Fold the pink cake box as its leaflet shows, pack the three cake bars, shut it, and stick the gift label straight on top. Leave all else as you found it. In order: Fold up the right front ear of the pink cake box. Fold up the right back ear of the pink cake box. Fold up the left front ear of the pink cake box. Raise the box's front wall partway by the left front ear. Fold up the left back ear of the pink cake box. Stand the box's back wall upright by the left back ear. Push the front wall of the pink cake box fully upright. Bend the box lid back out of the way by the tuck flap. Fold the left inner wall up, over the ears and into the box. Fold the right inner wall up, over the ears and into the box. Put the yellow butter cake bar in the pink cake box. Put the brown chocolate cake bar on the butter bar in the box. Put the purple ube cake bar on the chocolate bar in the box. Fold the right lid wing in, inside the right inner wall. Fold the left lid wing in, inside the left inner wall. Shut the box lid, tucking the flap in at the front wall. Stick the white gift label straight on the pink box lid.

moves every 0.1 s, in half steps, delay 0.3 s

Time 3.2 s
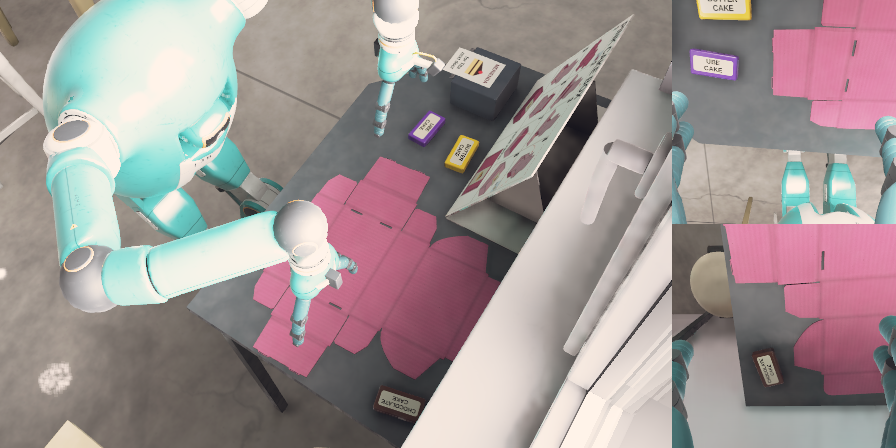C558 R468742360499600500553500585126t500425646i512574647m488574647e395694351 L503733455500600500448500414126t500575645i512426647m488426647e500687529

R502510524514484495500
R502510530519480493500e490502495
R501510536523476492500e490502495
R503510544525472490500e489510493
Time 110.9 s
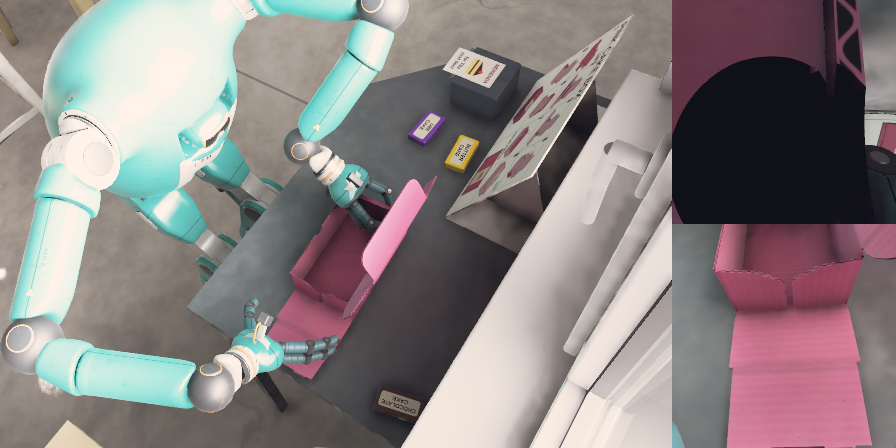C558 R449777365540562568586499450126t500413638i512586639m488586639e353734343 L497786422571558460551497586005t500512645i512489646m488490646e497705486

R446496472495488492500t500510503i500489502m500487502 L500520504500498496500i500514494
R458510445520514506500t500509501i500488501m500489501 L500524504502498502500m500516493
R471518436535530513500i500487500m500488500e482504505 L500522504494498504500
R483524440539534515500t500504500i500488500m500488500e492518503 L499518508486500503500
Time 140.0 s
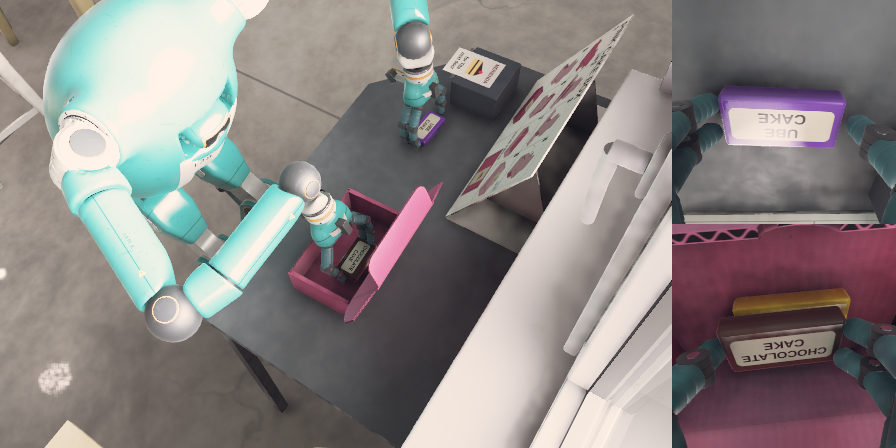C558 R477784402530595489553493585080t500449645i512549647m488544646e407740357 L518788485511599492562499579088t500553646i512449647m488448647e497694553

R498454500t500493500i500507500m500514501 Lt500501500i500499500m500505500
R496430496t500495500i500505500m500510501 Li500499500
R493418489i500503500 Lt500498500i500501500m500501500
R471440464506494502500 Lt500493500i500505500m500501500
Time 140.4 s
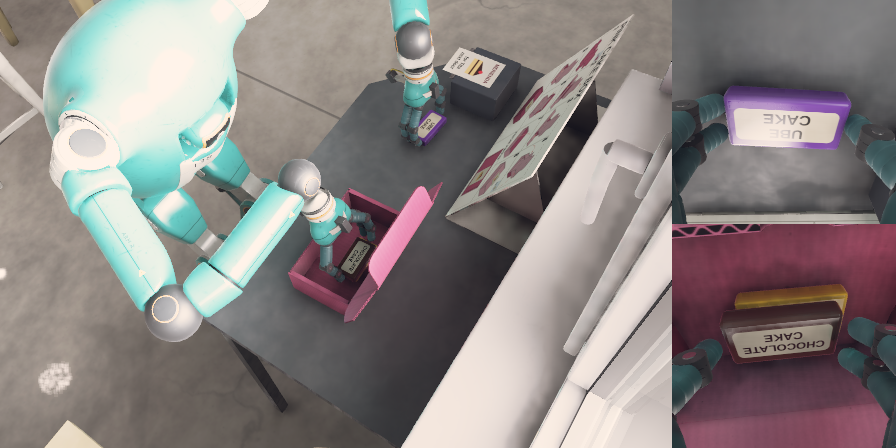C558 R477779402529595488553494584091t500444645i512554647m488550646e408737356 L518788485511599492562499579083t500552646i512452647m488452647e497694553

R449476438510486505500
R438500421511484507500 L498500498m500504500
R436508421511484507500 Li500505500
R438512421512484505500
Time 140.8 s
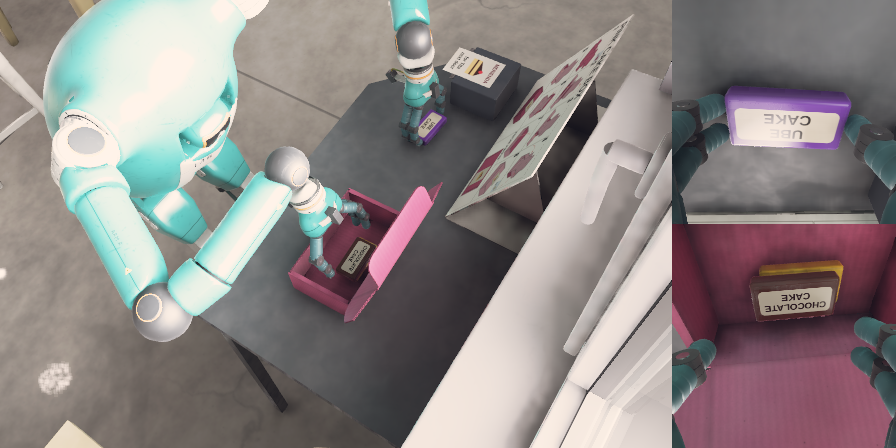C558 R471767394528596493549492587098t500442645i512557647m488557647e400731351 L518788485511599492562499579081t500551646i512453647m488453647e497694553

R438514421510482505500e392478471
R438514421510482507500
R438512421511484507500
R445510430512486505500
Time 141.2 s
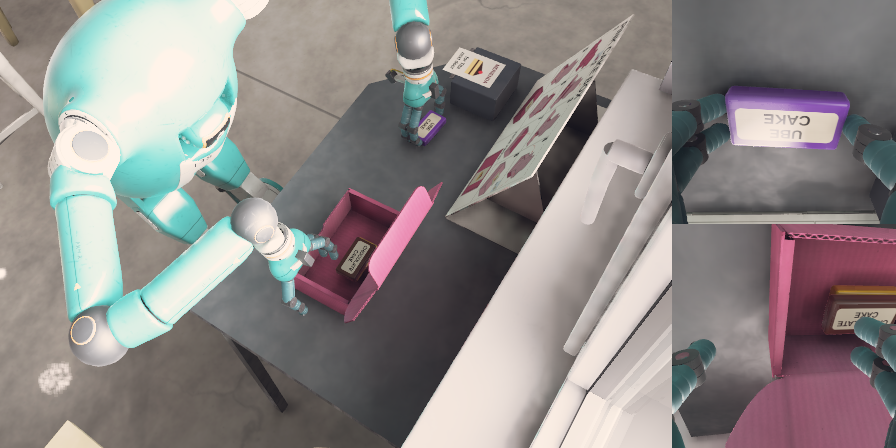C558 R459769380526597504540486591098t500442645i512557647m488557647e383730344 L518788485511599492562499579080t500551646i512454647m488453647e497694553

R454508442508488505500
R474506468504492502500
R493502489
hold
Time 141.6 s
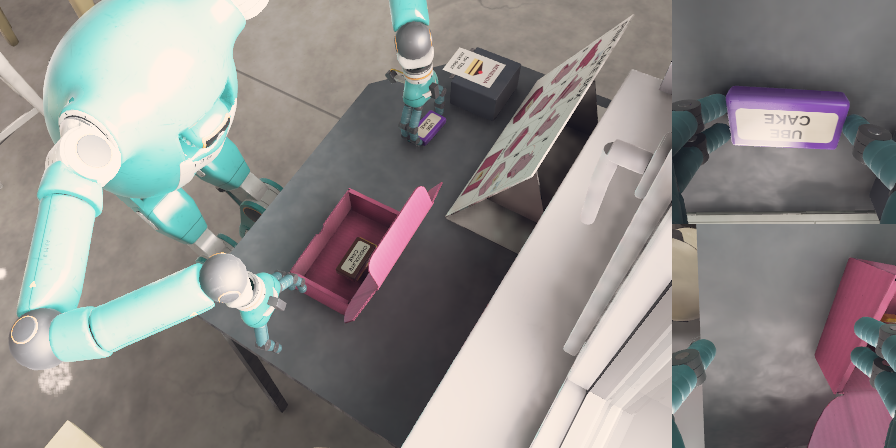C558 R446771364521597514530480593098t500442645i512557647m488557647e362724341 L518788485511599492562499579080t500551646i512454647m488454647e497694553

hold
L500472500
L500442500
R498500500 L498418498
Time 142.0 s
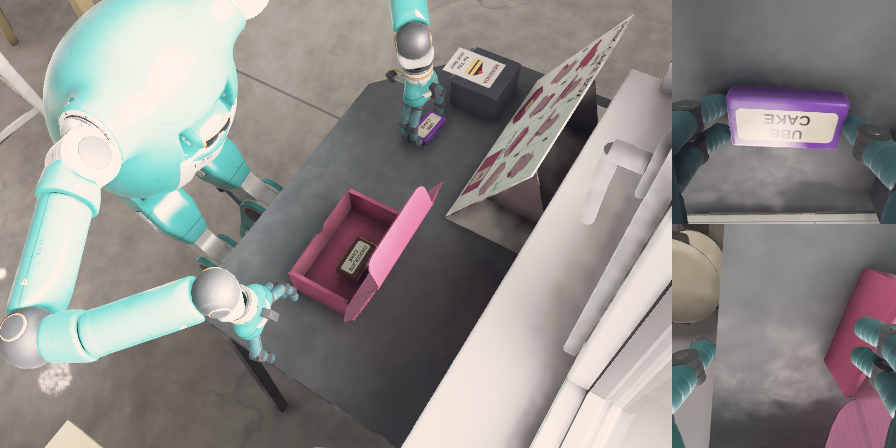C558 R444771362520597516528479594098t500442645i512557647m488557647e358723342 L518788485511599492562499579080t500550646i512454647m488454647e497694553

L495410490
L481424460500498502500
L467448431e512466447
L459474411500496500500
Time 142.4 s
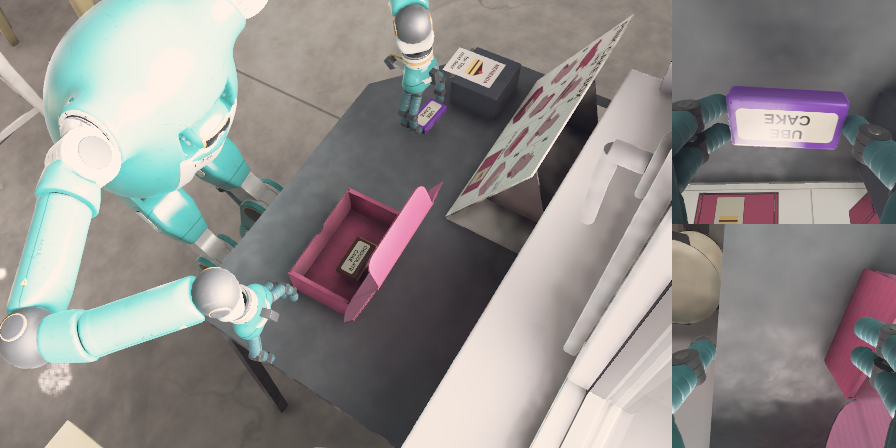C558 R443772362520597516528479594098t500442645i512557647m488557647e358723342 L518775484511599492562499579079t500550646i512454647m488454647e494692557

L455490404
L452500402500496500500
L453500402e512480397
L453500402500498500500
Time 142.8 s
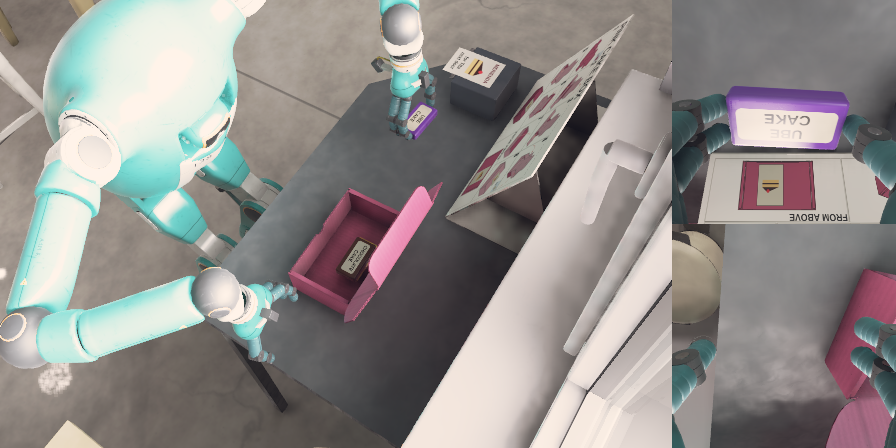C558 R443772362520597515528479594098t500442645i512557647m488557647e358722342 L509765466511599492560500580079t500550646i512454647m488454647e497685542

L453498402500496500500
L453500404
L453500404498496500500e488496401
L453498404e480496400
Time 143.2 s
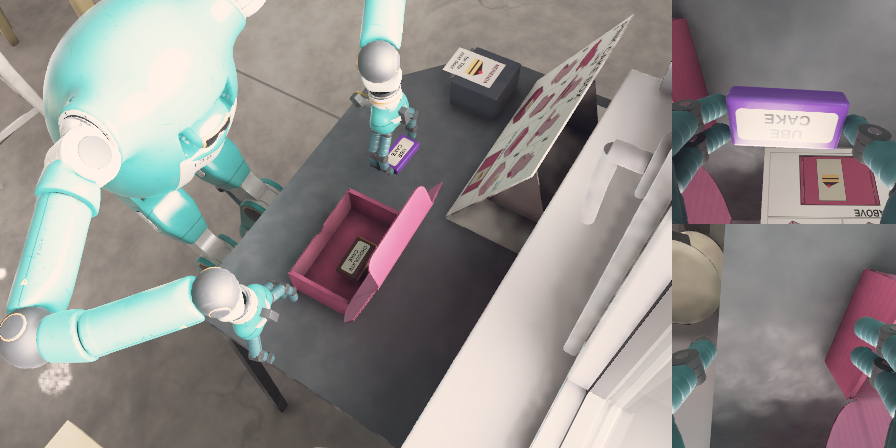C558 R443772362520597515528479594098t500442645i512557647m488557647e358722342 L499765445512599493558499582079t500550646i512454647m488454647e499682520

L453498402500498500500e474500400
L453498402500496500500e470508401
L453500404e465512407
L457500410498498500500e464514419
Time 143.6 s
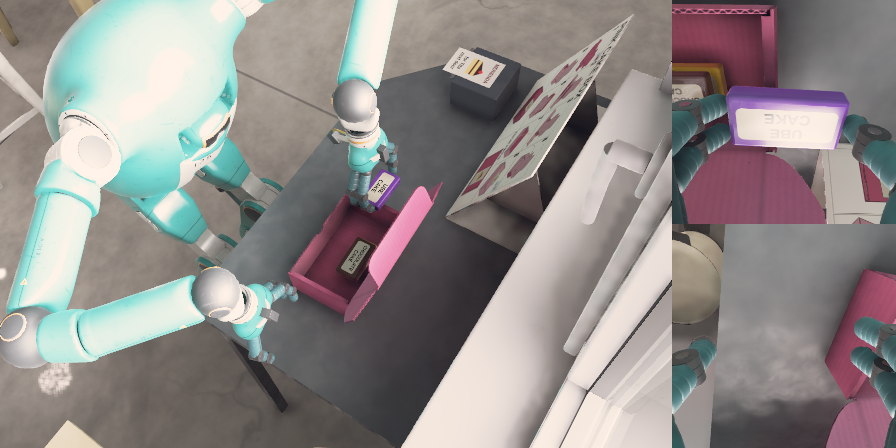C558 R443772362520597515528479594098t500442645i512557647m488557647e358722342 L489765425512599493556499583079t500550646i512454647m488454647e495682498

L462498423498498500500e463512429
L478498454
L493500483
hold
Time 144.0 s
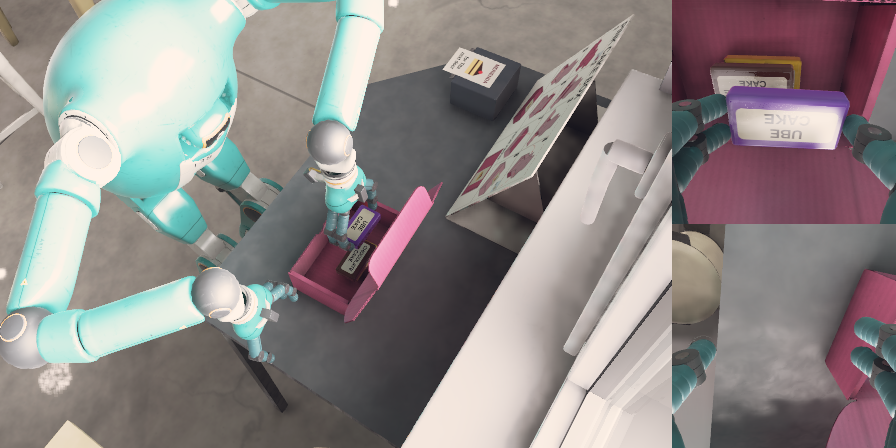C558 R443772362520597515528479594098t500442645i512557647m488557647e358722342 L479765405512599493554499584079t500550646i512454647m488454647e487685479

hold
hold
hold
L500518500
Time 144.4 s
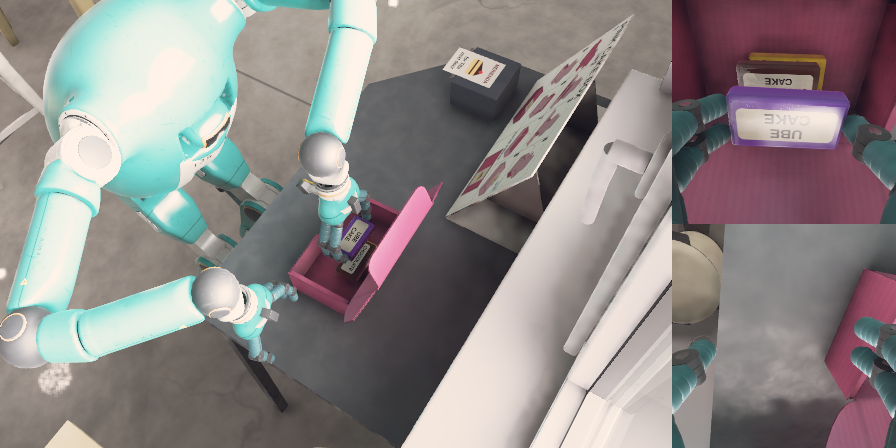C558 R443772362520597515528479594098t500442645i512557647m488557647e358722342 L479765403512599493554500584079t500550646i512454647m488454647e486685478

L500538502
L500550502
L500550502
L500542500
L500530500
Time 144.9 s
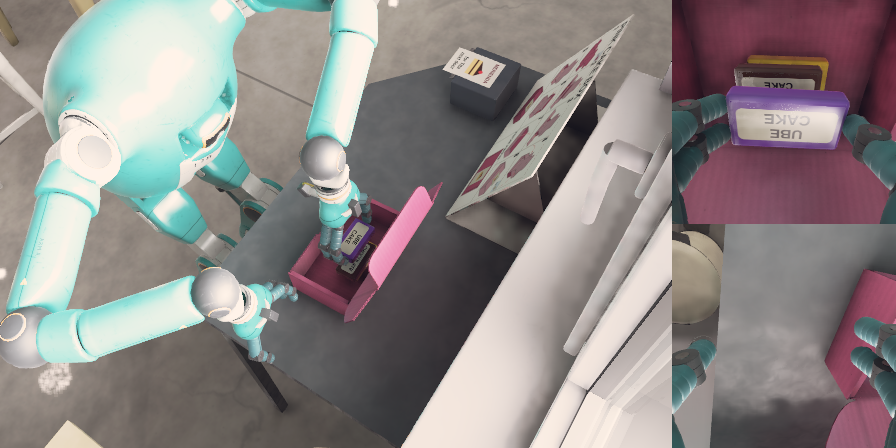C558 R443772362520597515528479594098t500442645i512557647m488557647e358722342 L479770404512599493554500584079t500550646i512454647m488454647e487689477

L500516500
hold
hold
hold
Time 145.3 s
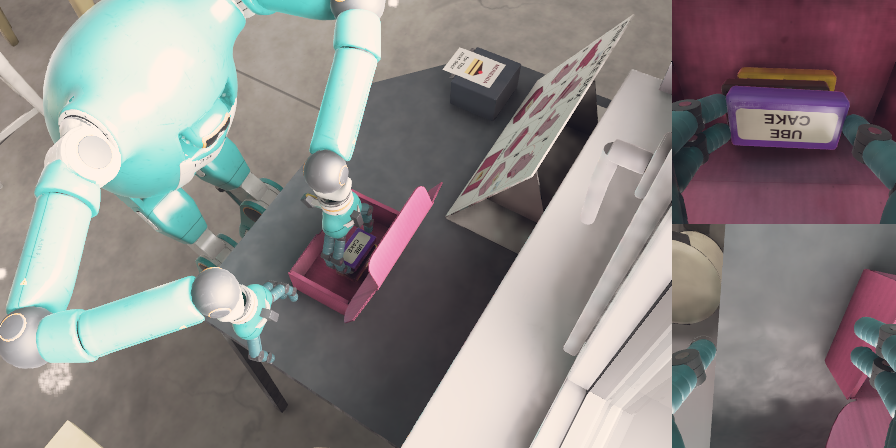C558 R443772362520597515528479594098t500442645i512557647m488557647e358722342 L479778404512599493554500584079t500550646i512454647m488454647e487692475

Lt500498500i500502500m500501500
L500502500t500501500i500500501m500500501
L500500500t500502500i500498500m500498500
L500496500t500503500i500497500m500497500
L500482500t500504500i500496500m500496500e496486502
L500470500t500507500i500491500m500491500e496480506
R500500500 L500466500t500505500e496480506
L500468500
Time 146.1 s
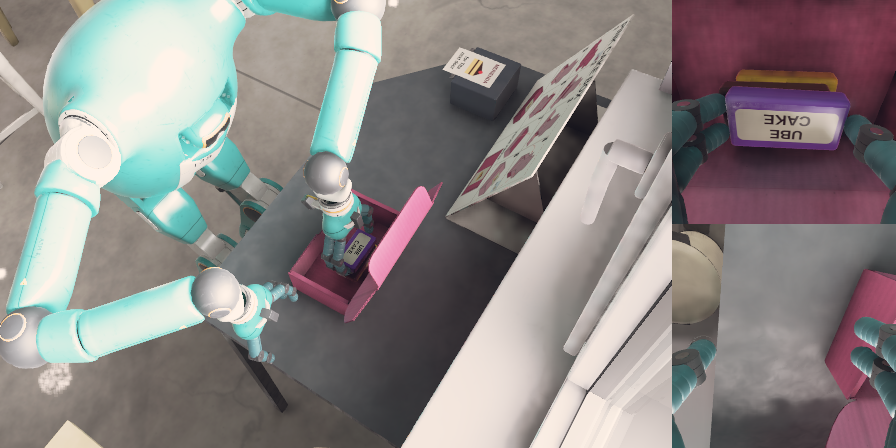C558 R443772362520597516528479594098t500442645i512557647m488557647e358722342 L479778404512599493554500584083t500552646i512452647m488452647e487692476

L500478500
hold
hold
hold
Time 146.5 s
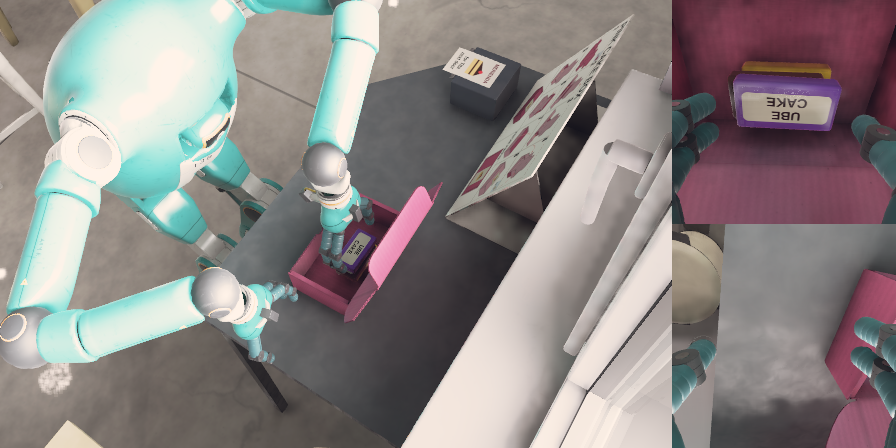C558 R443772362520597515528479594098t500442645i512557647m488557647e358723342 L479771404512599492554500584097t500558646i512444647m488444647e486688477

hold
R500490500e502498500 L500490498e512514505
R500476500e502492502 L500474498e519522510
R502460500e502482504 L502460500e519516512
R502448500498500500500e504474504 L502448500498500498500e513506511
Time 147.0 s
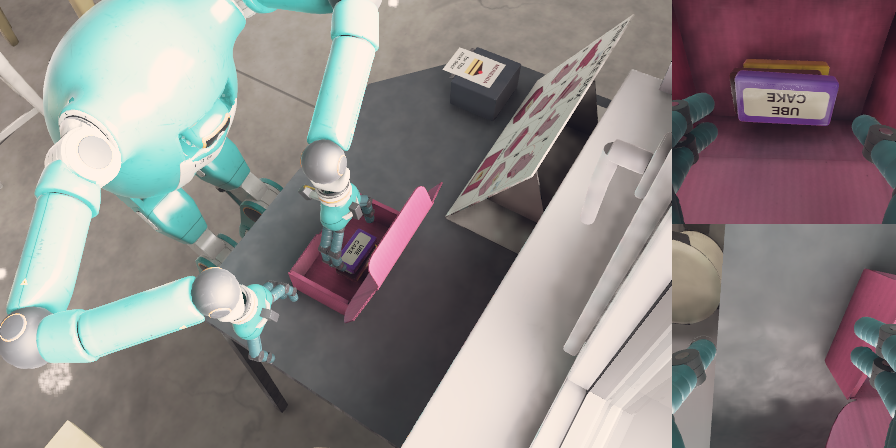C558 R443771362520597516528479594098t500442645i512557647m488557647e358722342 L478770404512599493554500584098t500558646i512444647m488443647e487689477

R500442498498500498500e504470504 L502442498e505500510
R500454500e502474504 L500456500e502494506
R500464500e502474506 L500464500e498488504
R500460500e501468508 L500458500e494482504
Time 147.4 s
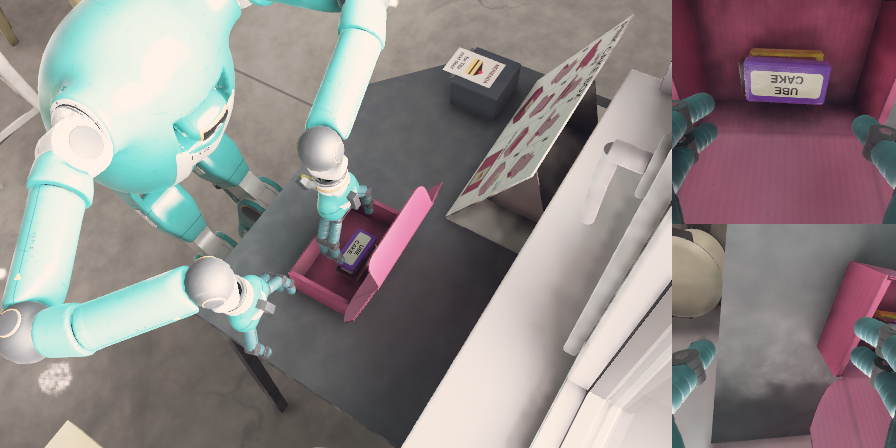C558 R444760362521597515528480594098t500442645i512557647m488557647e359717342 L479759403513599492554500584098t500558646i512444647m488443647e490690480

R500454500e499462508 L500454500e490476505
R500454500e499462510 L498456500500500498500e488476505
R500456500498500500500e499464510 L498456500e486478505
R500462500e499466512 L500460498e484480505
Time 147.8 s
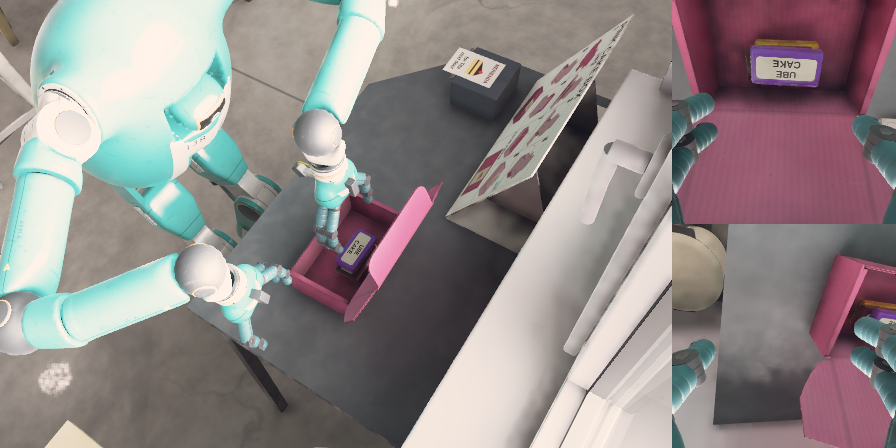C558 R444751362521597515528479594098t500442645i512557647m488557647e359710344 L479749404513599492554500584098t500558646i512444647m488443647e489686481

R500466500500500500500e499468514 L500468500e482484505
R500468500e499472516 L500470500e477490506
R500480500502500502500e500476520 L500480500500500502500e471498506
R498498502502500504500e503490518 L500500500502500504500e474512502
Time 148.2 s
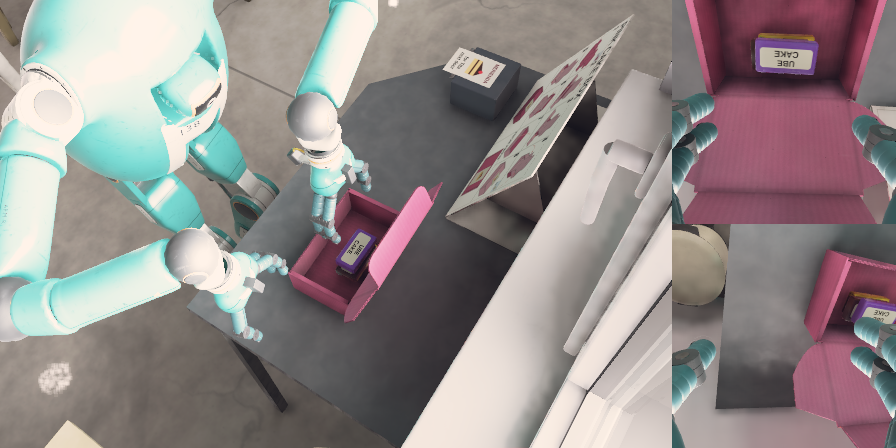C558 R444742362522597514528480594098t500442645i512557647m488557647e359703346 L479741404514599492554499584098t500558646i512444647m488443647e485682482

R500510500 L500512500e486520501
hold
hold
R500490500
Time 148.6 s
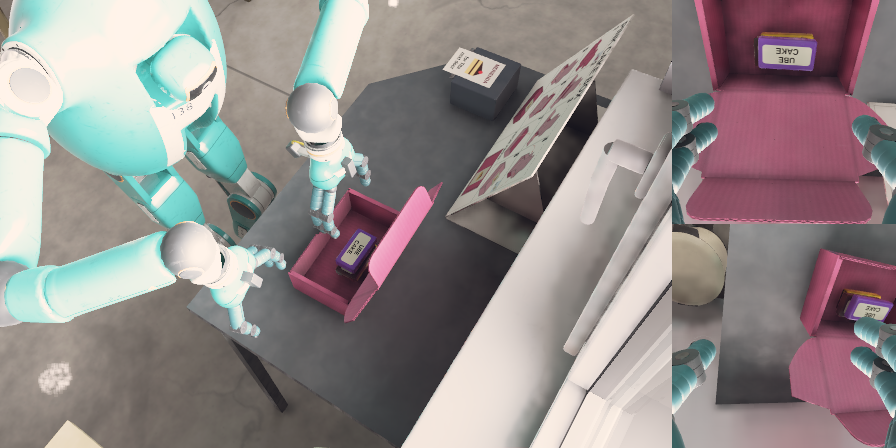C558 R443741362520597515528479594098t500442645i512557647m488557647e359700350 L479740404512599493554500584098t500558646i512444647m488443647e480684482

hold
R510500497500492496500t500512500i500492500m500492500 L509496511498506500500t500490500i500507500m500507500
R533508489499480490500t500515500i500489500m500489500 L530494532494516500500t500487500i500511500m500511500
R553514484499468486500i500489500m500489500 L552492554490528499500i500511500m500511500
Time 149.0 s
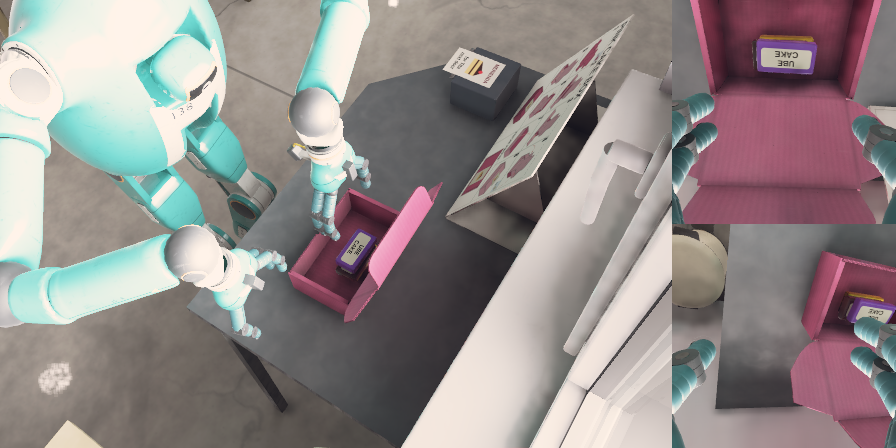C558 R443741362520597515528479594098t500442645i512557647m488557647e359700350 L479740404512599493554500584098t500558646i512444647m488443647e481684482

R564516483497460482500i500489500m500489500 L565490569486538501500t500494500i500511500m500511500
R566518483498458480500i500488500m500488500 L570490576484542501500t500497500i500511500m500511500
R566520481498458480500t500502500i500488500m500488500 L572490578484542499500t500496500i500512500m500511500
R566518479498458480500t500505500i500488500m500488500 L573494572486542499500t500494500i500512500m500512500
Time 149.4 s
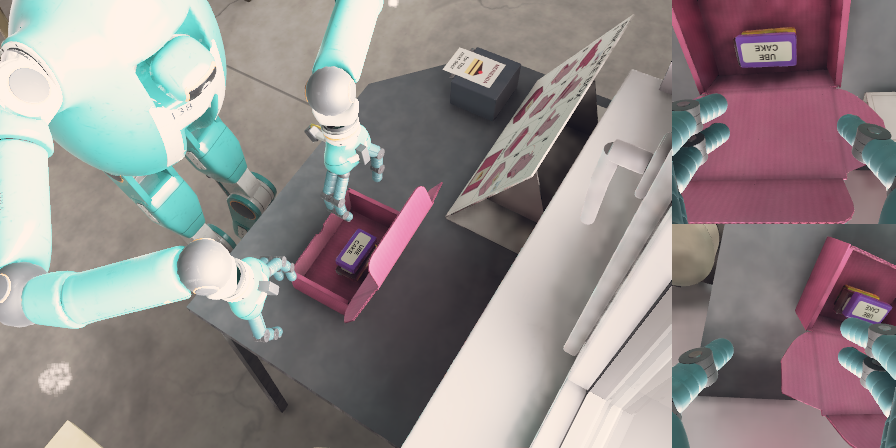C558 R453744359525595520506478597072t500456645i512545647m488545647e366704351 L488738414510598484569505572074t500546646i512455647m488455647e489686497

R566518479498458480500t500510500i500488500m500488500 L576500560484546501500t500492500i500512500m500512500
R564518481497460482500t500512500i500489500m500489500 L575512540484548501500t500489500i500512500m500512500
R560518483497462484500t500512500i500494500m500494500 L573524518482548499500t500488500i500506500m500506500e502522530
R543512485497472486500i500499500m500499500 L569534495482548499500t500488500i500505500m500505500e498526498
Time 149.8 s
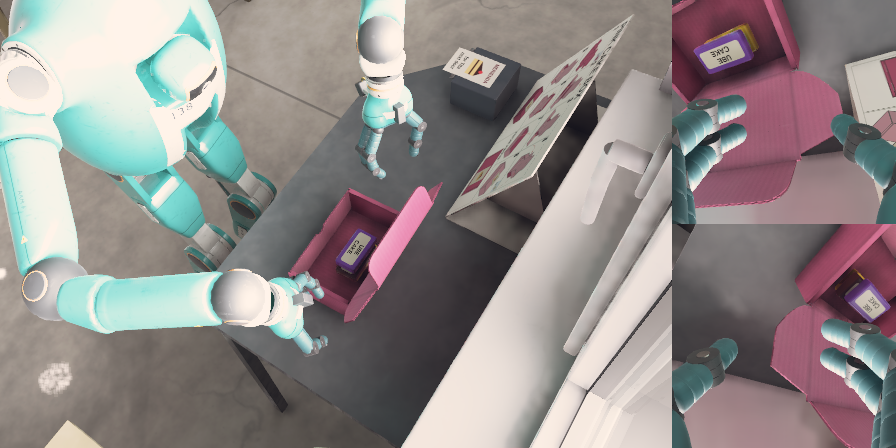C558 R467748355531591528472480594053t500461645i512531647m488531647e377707355 L504737428502596471588512546054t500540646i512469647m488469647e495689519

R521506494t500505499i500494499m500494499 L566538479484548499500t500497499i500504499m500505499
Rt500503500i500498500m500498500 L556540470484544499500t500492497i500509497m500510497
Rt500504499i500496499m500496499 L551536470486540497500t500497499i500502499m500502499
R498498498500500500500t500511498i500493498m500493498 L538528479490528497500t500492499i500504499m500504499
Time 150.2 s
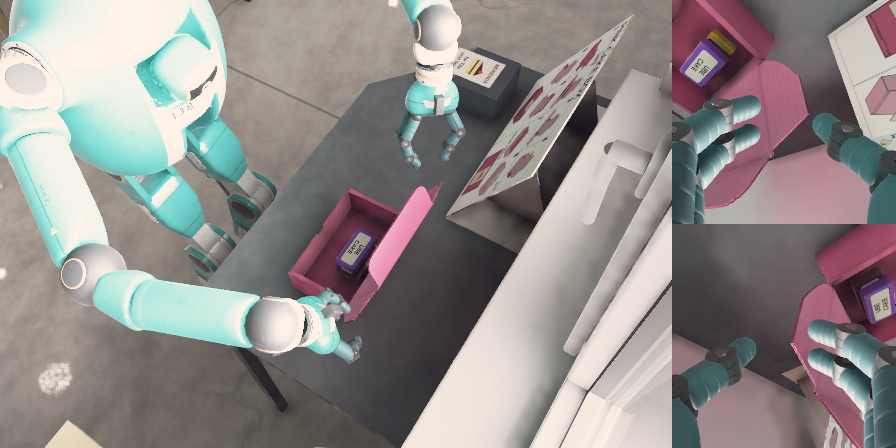C558 R476751352533588534453485587035t500472645i512524647m488524647e388707359 L519744429490591461598516511034t500528646i512477647m488477647e495695520

Rt500501500i500499500m500499500 L519512491t500500501i500496501m500496501
Rt500499501i500503501m500502501 L506500498498502498500i500496501
Rm500504501 Lt500502501m500496501
hold
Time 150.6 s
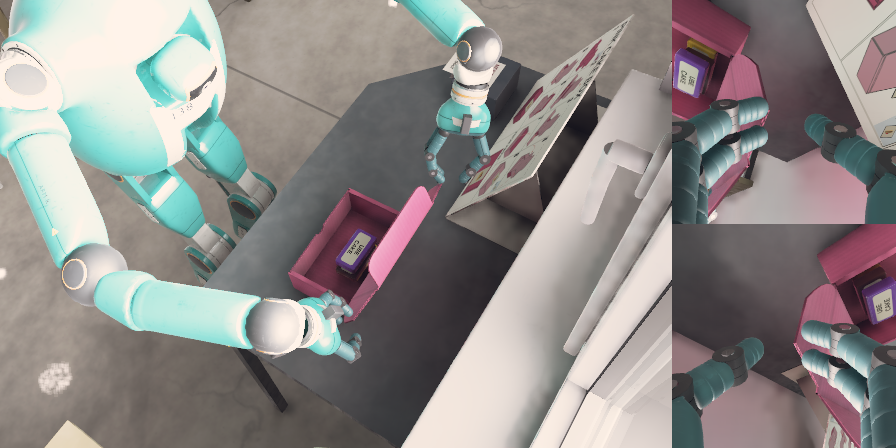C558 R476751352533588533453485587022t500480644i512518645m488519646e388707359 L526750424481588457598516490024t500522644i512481645m488481645e492698509

R499506508t500504500i500495500m500495500 L492506499t500496500i500504500m500504500
R496516522m500495500 L474516498500496500500t500496500
R494524532t500505500m500495500 L464524497500494500500t500496500
R496526532t500504500i500495500m500495500 L466528493t500496500i500504500m500504500
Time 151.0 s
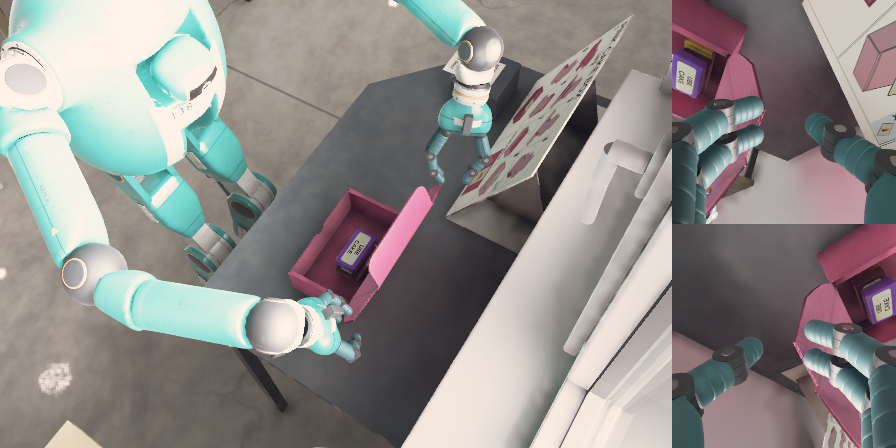C558 R476751352533588533453485587029t500476645i512523647m488522647e388706359 L526750424482588457598515490029t500524645i512478646m488478646e492698509

R500526526t500504500i500495500m500495500 L475524490t500496500i500504500m500504500
R502520520t500504500i500495500m500495500 L481520490t500496500i500504500m500504500
R501512512t500499500i500495500m500495500 L490512495t500496500i500504500m500504500
Ri500495500m500495500 Lt500496500i500504500m500504500
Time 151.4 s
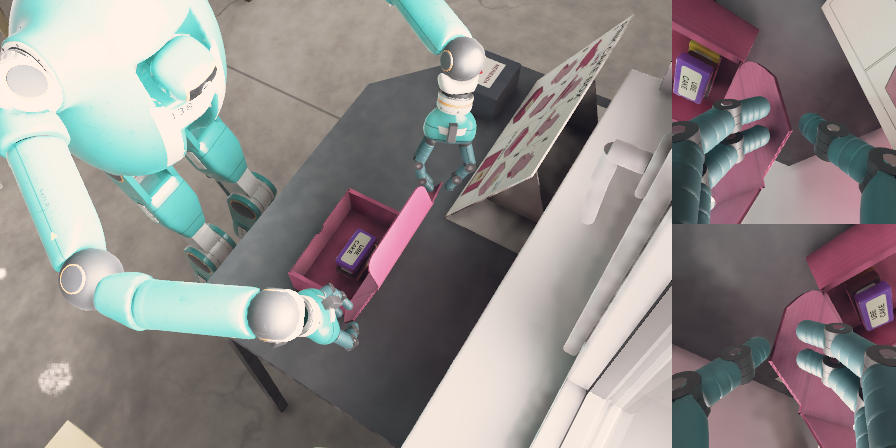C558 R476757359533588533453485587016t500482645i512515647m488515647e385711359 L519756423483588456599515492017t500518645i512483646m488484646e492703513

Ri500495500m500495500 Lt500496500i500504500m500499500
R500500500i500495500m500495500 L500500500t500496500i500504500
Ri500494500m500495500 Lt500496500i500504500
Rt500506498i500496498m500496498 Lt500496500i500504500
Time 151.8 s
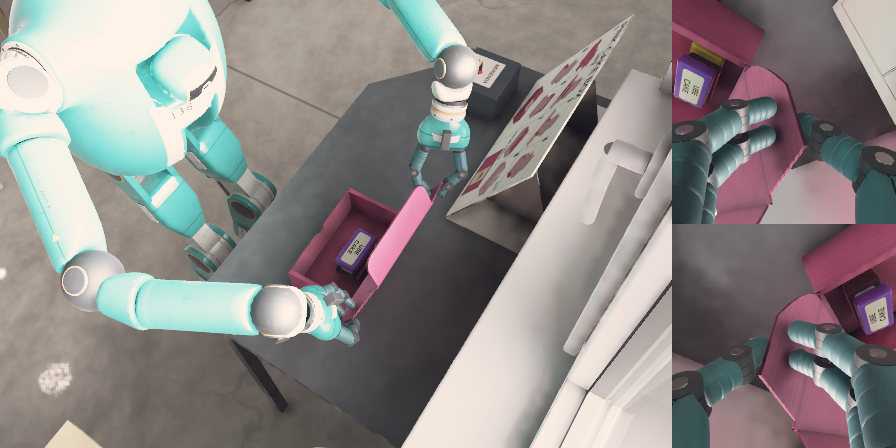C558 R476758360533588533453485587011t500482645i512510647m488509647e384712359 L517757422483588456599515492009t500513645i512488646m488487646e492703513

Rt500512496i500494496m500493496 Lt500501500i500504500
Rt500516494i500492495m500490494 Lt500498500i500501500m500501500
Rt500512495m500488494 Lt500492496i500505497m500505498
Rt500511496i500493497m500487494 Lt500486494i500508496m500510497
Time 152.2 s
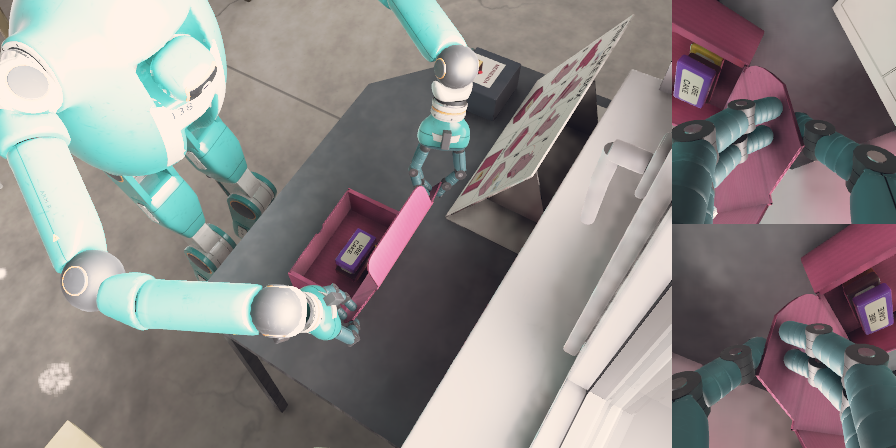C558 R476758361533588533453485587006t500483645i512504646m488507647e384712359 L517757422483588456599515492006t500510646i512491647m488485646e492703513

Ri500492497 Lt500486493i500510495m500510496
Li500512495
hold
hold
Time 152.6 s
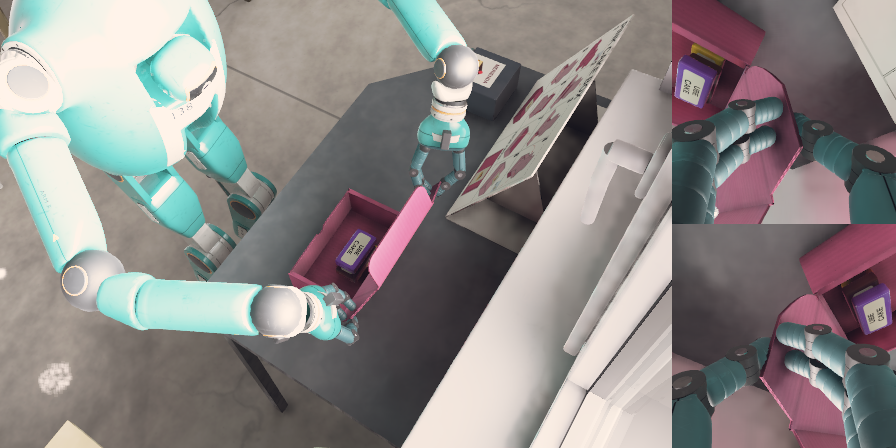C558 R476758361533588534452485587002t500486644i512503645m488507646e384712359 L517757422483588456599515492002t500508644i512491646m488488646e492703513

Lm500508497
hold
L502502498
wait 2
L502500500
hold
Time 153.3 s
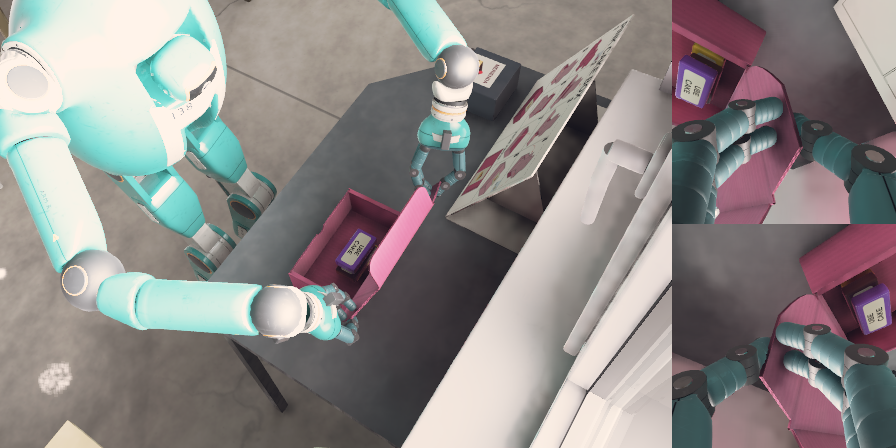C558 R476758361533588534452485587002t500486644i512503645m488507646e384712359 L517757422483588456598515492001t500508644i512491646m488488645e492703513

R500500500500502500500 L500500500500496500500
R494496506500514504500 L494496504502486500500
R487492513502526506500 L486492505506474502500
R485490517502534506500t500512495i500492496m500488495 L479488506506468504500e508484525
R486488521504536506500 L476488504506466506500
R490488523504538506500 L474488500504462506500
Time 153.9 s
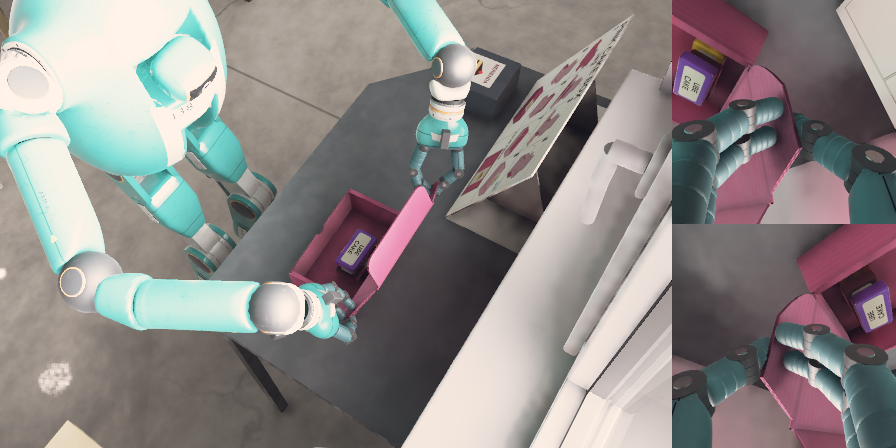C558 R474757362534589531461483591001t500486644i512502645m488507646e382713358 L516756423486589457599517502001t500508644i512492646m488488645e493703516

R492488529504540506500 L470488496504460506500
R489488537504542504500 L460488493504460504500
R484492545504542502500 L452490492502458502500
R482498549498542494500 L446496494496458496500
